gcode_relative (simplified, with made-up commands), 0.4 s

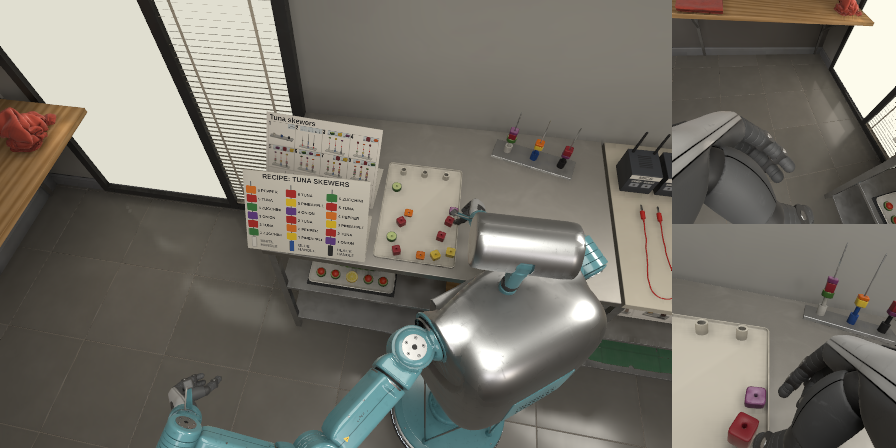R 433 -217 82, 40 21 -89, 47 -88 0, 26, tips 15 18 125, 15 75 125, 6 43 74. L 218 684 340, 37 -64 -67, -52 -74 42, 36, tips 15 -21 125, 21 -72 126, 4 -72 125. Base. Camera -176 470 1433, 49 -19 -85, -45 -89 -6

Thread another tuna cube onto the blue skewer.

T1 G91 G1 X-5.8 Y10.6 Z-7.0 A0.0 B0.0 C0.0 S26.2
